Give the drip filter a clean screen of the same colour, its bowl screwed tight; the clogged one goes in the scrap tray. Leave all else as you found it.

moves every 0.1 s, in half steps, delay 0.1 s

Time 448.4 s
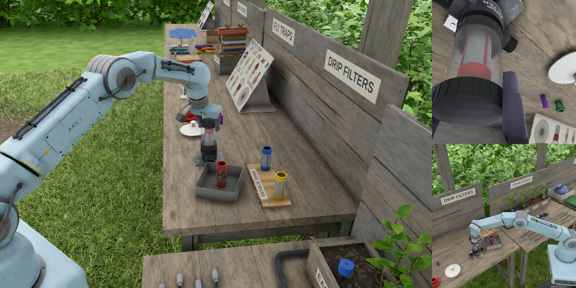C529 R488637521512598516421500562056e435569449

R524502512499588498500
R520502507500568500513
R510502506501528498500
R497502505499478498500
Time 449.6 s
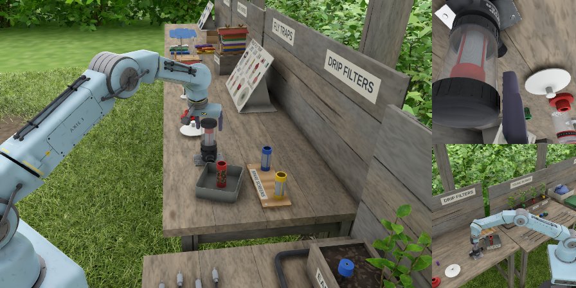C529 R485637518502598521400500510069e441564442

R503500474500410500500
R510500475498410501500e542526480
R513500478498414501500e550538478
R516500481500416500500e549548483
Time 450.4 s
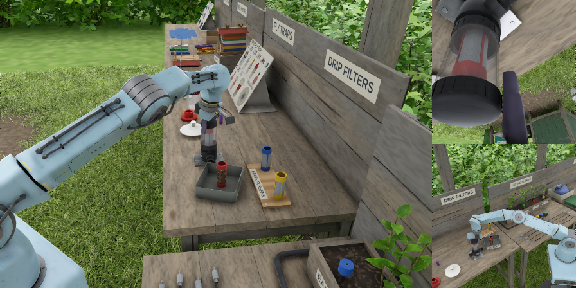C529 R490637509481598507465500406069e458578435

R496502507500514500460
R489500507500550500460
R485500512500570500460e489448489
R485500514500578500490e469438500
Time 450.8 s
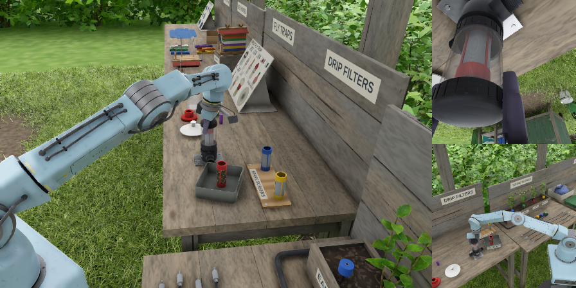C529 R490637510481598508461500408056e458580436

R486502518500582500490e456444512
R489502520500586500490e449454520
R494500522500588500500e452468521
R498500523500588500500
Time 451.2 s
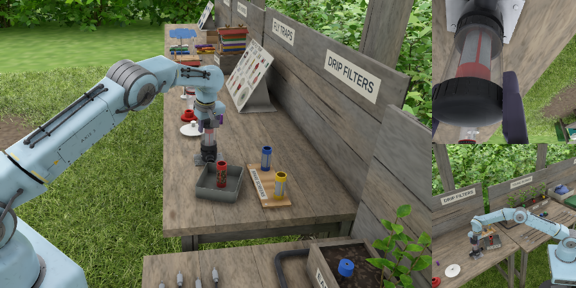C529 R487637513489598518414500448056e449567438

R502500524502590499500
R507500525502594499500
R511502524500596500500
R514502523500594500500
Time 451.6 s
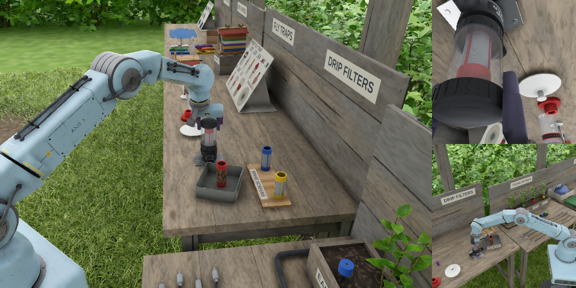C529 R487638518505598520403500525056e438565445

R520502520500594500500
R523502517501596498500
R525500514501592498500
R521500509502574499500
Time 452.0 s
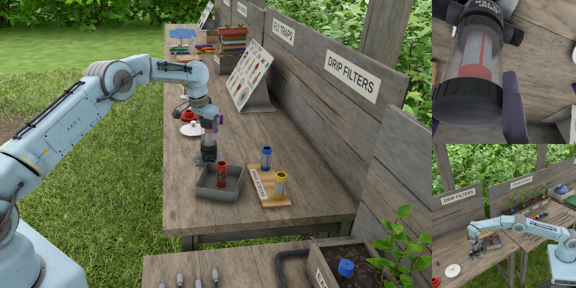C529 R490638522516598513437500578056e434572451

R516500504502550499500
R511500501500524500500
hold
R504500501
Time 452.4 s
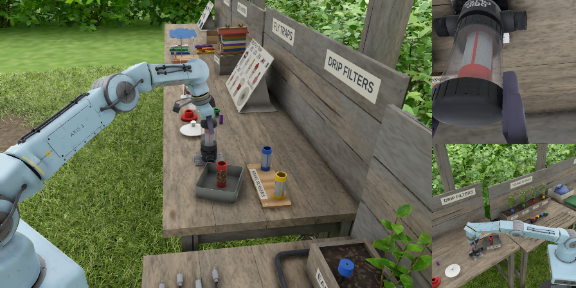C529 R492638523520598505473500596056e434582454

hold
hold
R497500503499474498513
R489500505499448498500
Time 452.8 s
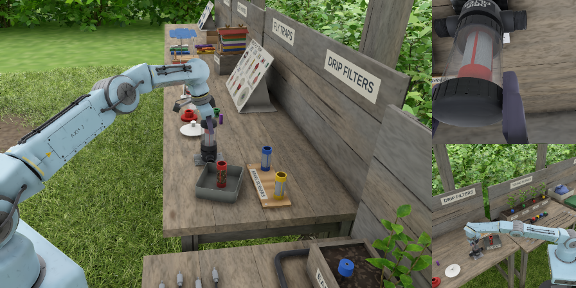C529 R492638523520598505472500596056e434580454

R480502501500424500500
R475502490500408500500
R476498481498402501500
R480498479498400501500
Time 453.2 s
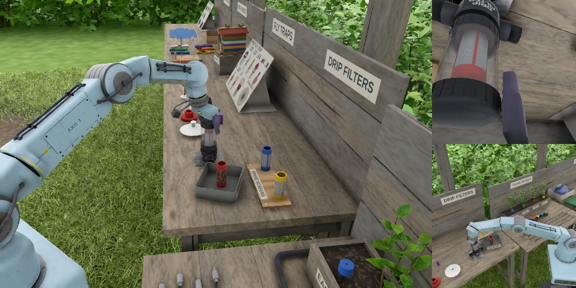C529 R489638523515598515428500570069e434571450

R487500475500402500500
R490498472500404500500
R497500472498406501500
R501500473498408501500
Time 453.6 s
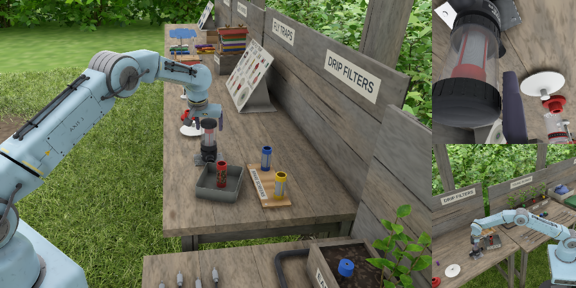C529 R485638517501598521400501503069e441563442

R505500474500410500500
R510500475500410500500
R515502479498414501500e547544483
R517500485498416501500e550560487
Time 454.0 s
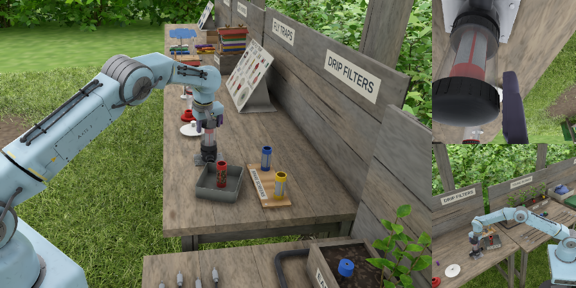C529 R486638511488598516422501438069e449566437

R521500486500420500500e541564497
R519500493500430500500e517564516
R516500500498448501460e496562530
R502502506500490500460
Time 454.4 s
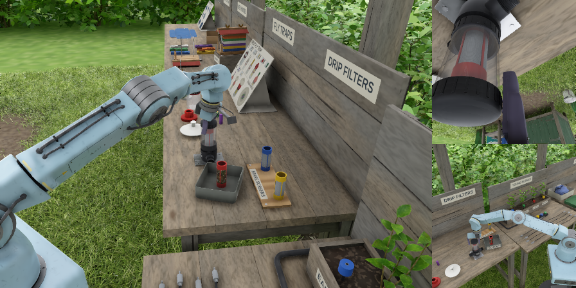C529 R490637509481598507470500405069e457579436

R491502506500534500460
R486502510500562500460e494454485
R485502512500576500490e479440491
R486502516500582500490e464442505
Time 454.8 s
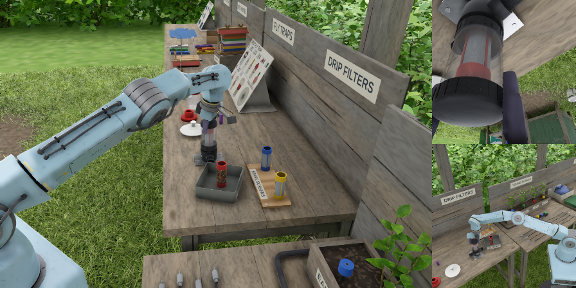C529 R490637510482598509455500411056e457578436

R489502520500584500490e452452515
R491502521500588500500e453462519
R496502524500590500500e460476519
R500502525500590500500
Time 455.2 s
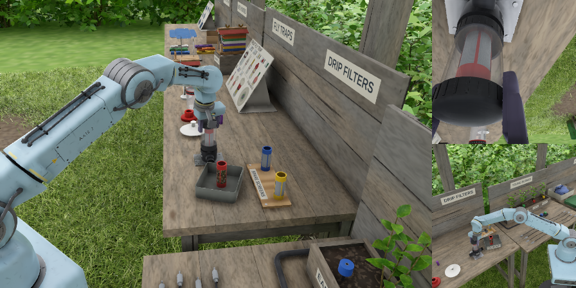C529 R487638514491598519410500456056e448567438

R505502526500592500500
R509502525500592500500
R513502524501594498500
R516502523501594498500
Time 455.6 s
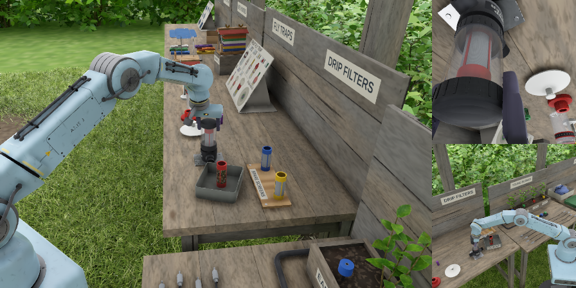C529 R487638519507598519406500533056e437566446

R522502519502596499500
R525502516502596499500
R523502510501582498500
R519502507501562498513
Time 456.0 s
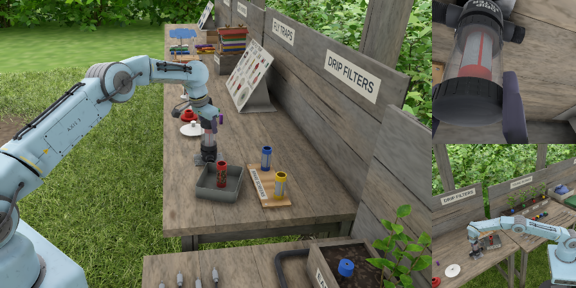C529 R490638522517598511445500584056e434574452

R508502506500518500500
R493502504500470500500
R481498499500432500500
R475498492500410500500
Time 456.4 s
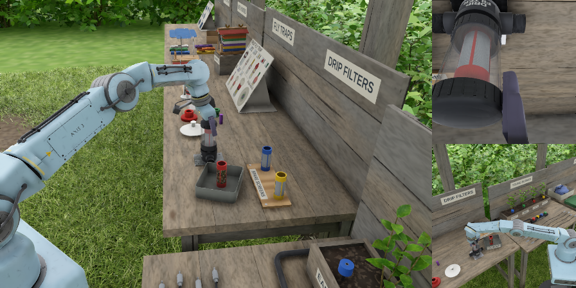C529 R492638523519598509459500591069e434578454

R477500485498402501500
R478500479498400501500
R483500476500402500500
R491500473500406500500
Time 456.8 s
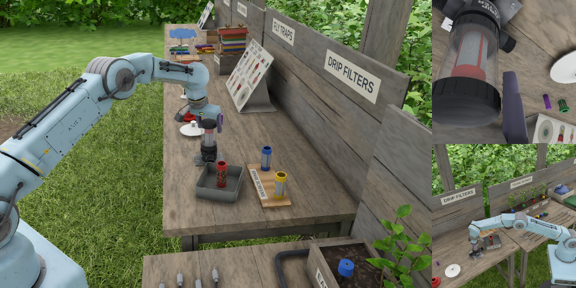C529 R486638521508598518409500541069e437566447

R497498472500406500500
R501500473500408500500
R505500474500410500500
R510500475498412501500
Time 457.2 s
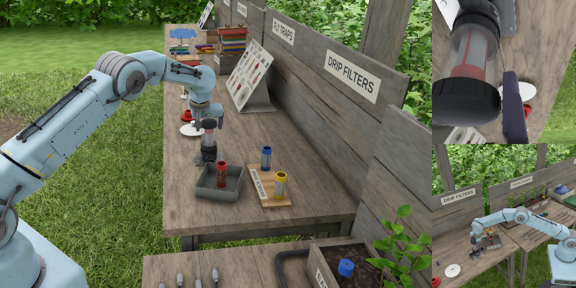C529 R485638515494598520404500471069e445564439

R513500478498414501500e545538482
R516500483500416500500e551552482
R521500486500418500500e540564495
R519500493500428500500e520566513
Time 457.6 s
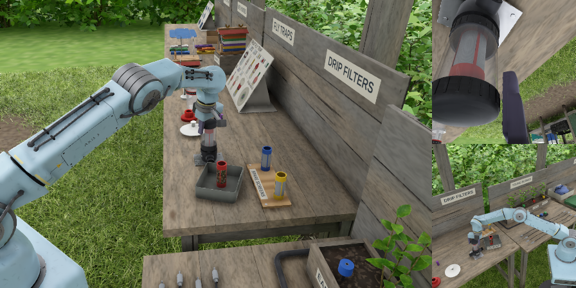C529 R488638510483598512443500418069e455572435

R516502498498440501460
R507502502498482501460
R494500508500528500460
R486498510502558499460e501452481
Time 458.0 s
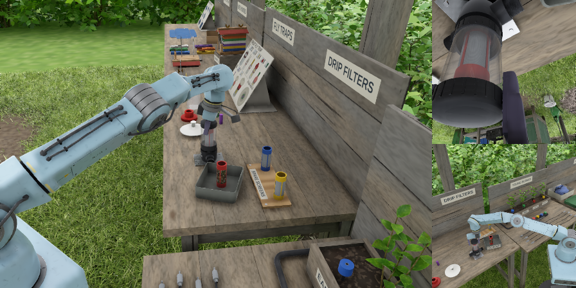C529 R491638509480598504477500403059e456583439

R485500512502572499490e486438487
R486500516502580499490e469438500
R486500518502584499490e456444514
R491500521502586499500e455456516
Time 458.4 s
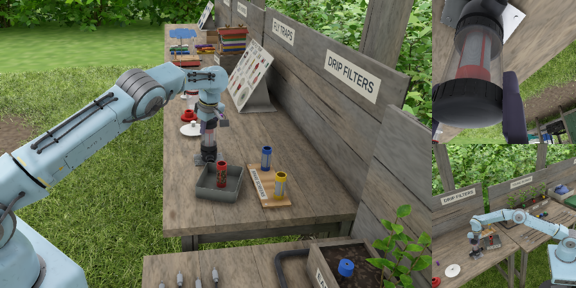C529 R488638511485598514433500426056e454572437

R494500524501590498500
R498500525499590498500
R503500526501592498500
R507500525501594498500
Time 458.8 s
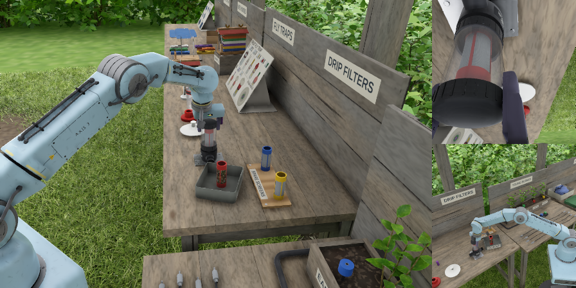C529 R486638516496598520401500485056e444565440

R513500524501594498500
R516500523501594498500
R522500519501596498500
R525500516501598498500
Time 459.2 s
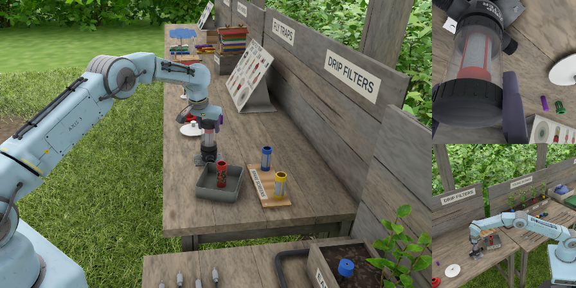C529 R488638520511598517416499554056e436567447

R524500512499588498500
R520500507499568498500
R516500504501540498500
R509500502499516498500
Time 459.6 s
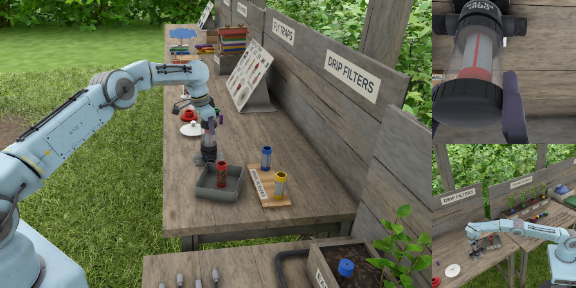C529 R492639523519598507466500594056e434579454

hold
hold
R502500501499494498513
R497500503499474498500
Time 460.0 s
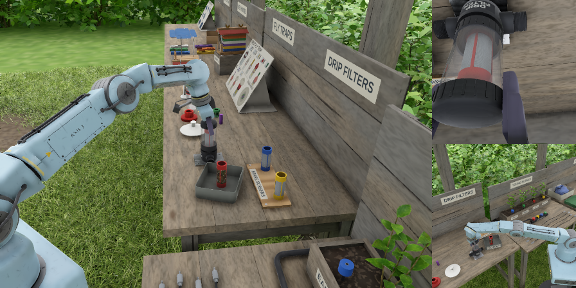C529 R492639523520598505474500597056e434582454

R489500505500450500500
R481498497498426501500
R477498490498408501500
R477500483500402500500
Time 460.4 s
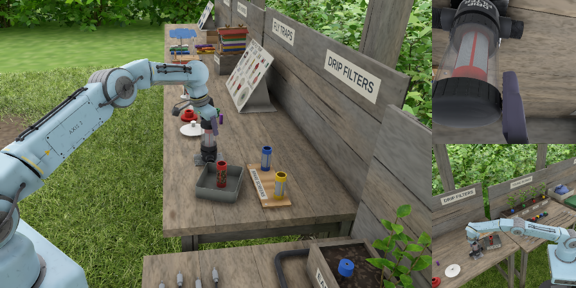C529 R490639523517598512442500582069e434575452

R479500477500400500500
R484498473500402500500
R491498473500404500500
R497500472498406501500
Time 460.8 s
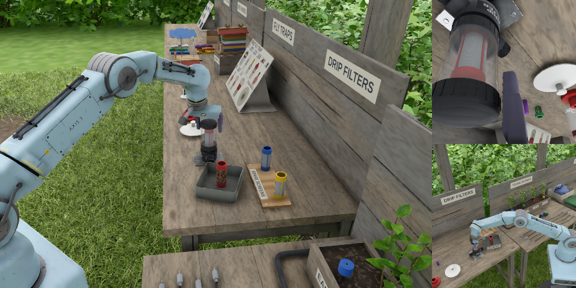C529 R486638519504598521402500521069e439564444

R501502473498408501500
R505500474500410500500
R510500477500412500500e540526481
R513500480500414500500e547542481
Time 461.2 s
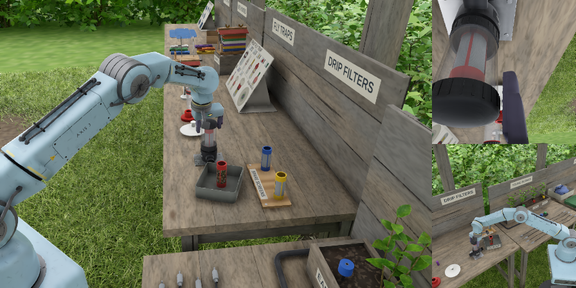C529 R486638513490598518412500452069e448565438

R518502483500416500500e548556487
R521500486498418501500e535568499
R519500495498430501500e513568517
R515502500500448500460e495554528
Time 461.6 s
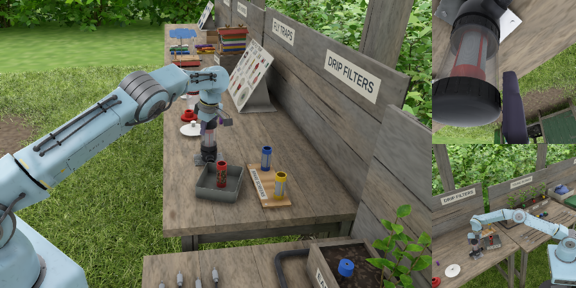C529 R489638509481598509459500409069e457577435

R503500503500490500460e497518511
R493500506500534500460e503480489
R487500512500562500460e494454485
R485500514500576500490e480442489
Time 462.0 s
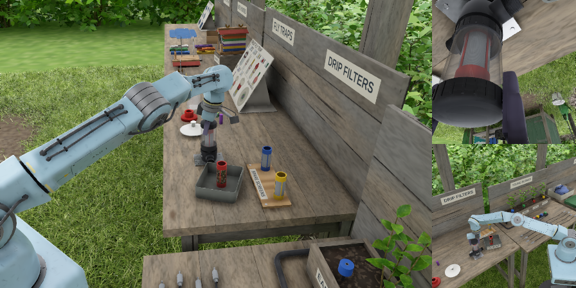C529 R490638509480598507468500405057e457581437

R486500516502582499490e468438503
R489500520502586499490e454446514
R493500520499588498500e455460518
R496500524499588498500e460474519
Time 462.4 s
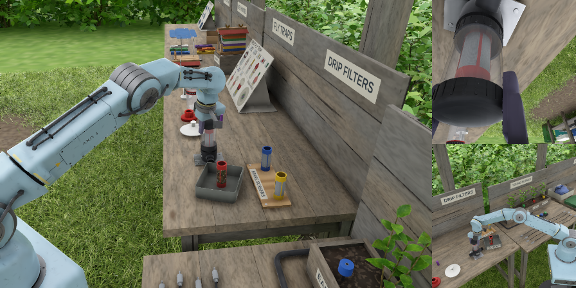C529 R487638513487598517419500441056e451569437

R500500525501590498500
R505500526501592498500
R509500525501594498500
R514500523501594498500
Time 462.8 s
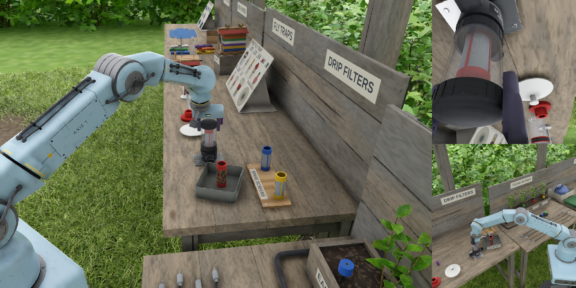C529 R486638517501598520400500506056e442565442

R518500522501594498500
R522500519501598498500
R525500514501596498500
R523500510499582498500
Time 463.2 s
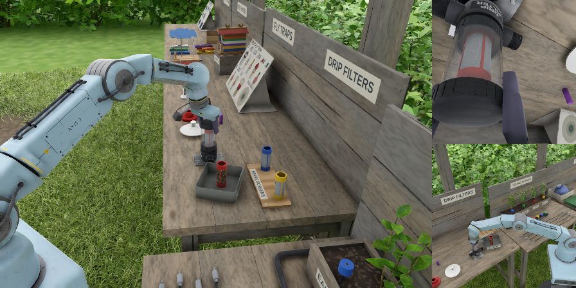C529 R489639522514598515430500572056e435570450

R518500506499562498513
R507500504499518498500
R495500505499470498500
R484500502499432498500
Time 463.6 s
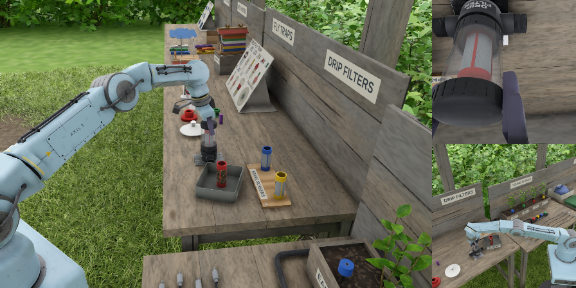C529 R492639523519598507464500593056e434578453

R477500498500408500500
R477500492498398501500
R478500481498396499500
R484498473500400500500
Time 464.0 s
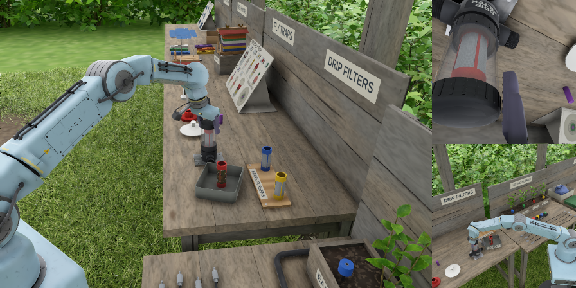C529 R488639522512598517419500559069e436569449

R488500472500404500500
R495502472498406501500
R499500471498406501500
R505500474500410500500
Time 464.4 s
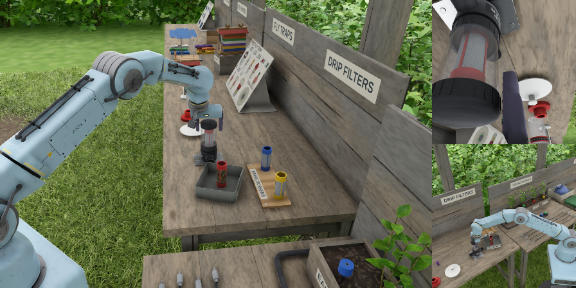C529 R485639516498598521401500488069e443564441

R510500475500412500500e544526478
R513500478498414501500e550542478
R518500483498416501500e548556485
R519500487500418500500e536560496
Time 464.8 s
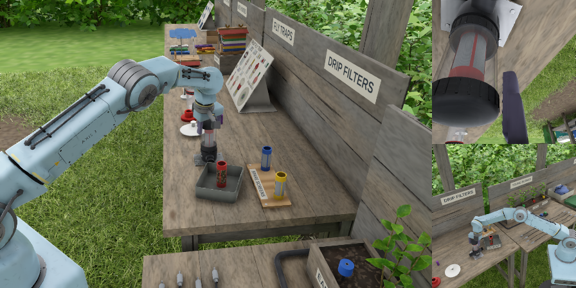C529 R487638511486598514430500429069e453570435

R519500493500428500500e516562512
R518500497500442500460
R505502503500478500460
R493502506500522500460
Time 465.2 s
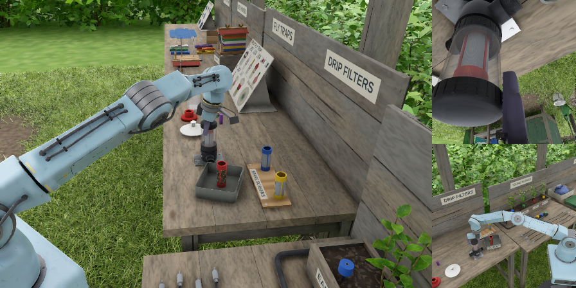C529 R491638509480598505477500403069e457582437

R488498509500556500460e500464485
R487500512500574500490e485446492
R485500514500580500490e468440503
R488500518500584500490e454446514
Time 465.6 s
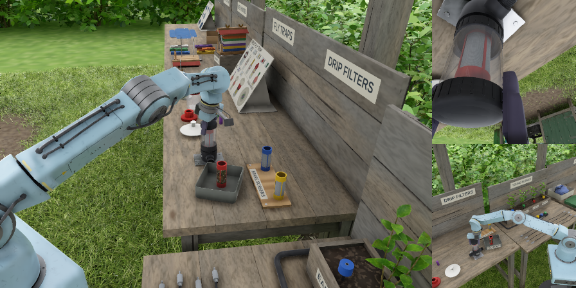C529 R488639511484598512440500420056e454573436

R491500519502586499500e455454516
R496500522502588499500e459468517
R500500523500592500500e462482521
R504500524499592498500
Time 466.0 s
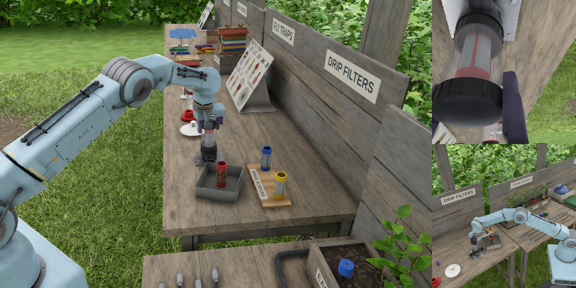C529 R486639515493598520406500466056e447566439

R507500525499594498500
R512500522500594500500
R516500521502594499500
R519500518501596498500
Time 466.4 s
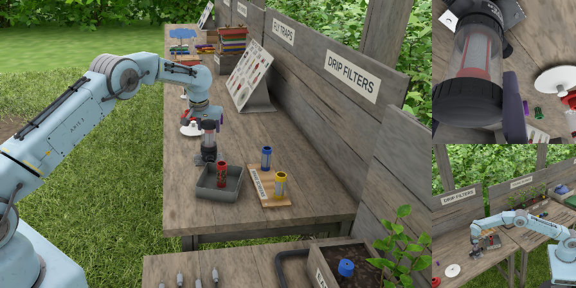C529 R487639519507598519407500536056e438566445

R523500515499598498500
R523500510500590500500
R520500507501570498500
R514500505501544498500
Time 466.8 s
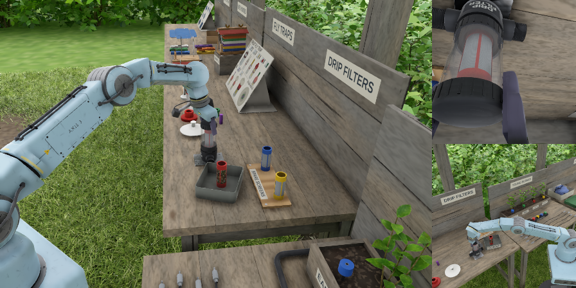C529 R491639523518598509454500589056e434576453

R507500502500518500500
R504500501500504500500
hold
hold
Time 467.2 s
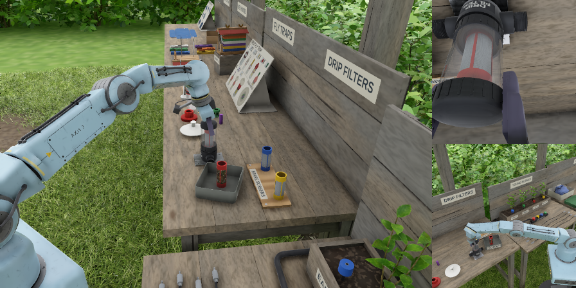C529 R493639523520598505474500596056e435582454

R495500503500476500513
R486500504500448500500
R481500499500422500500
R477500490498406501500
